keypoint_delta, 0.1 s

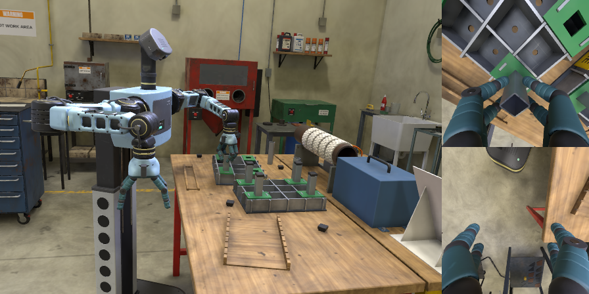R -194 406 898, 0 100 0, 98 0 19, 112, tips 19 -64 131, 19 64 131, -19 64 131, -19 -64 131. L 59 497 1676, -2 100 -1, 76 1 -65, 20, tips 19 18 130, 19 -18 131, -19 -20 131, -19 20 131. Base. Camera 619, 1 25 97, 100 -6 0

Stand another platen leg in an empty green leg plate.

R500500500t500500500i500501500m500500500r500500500 L500466500505501496496501504t499503500i500497500m500499500r500500501 B500500500
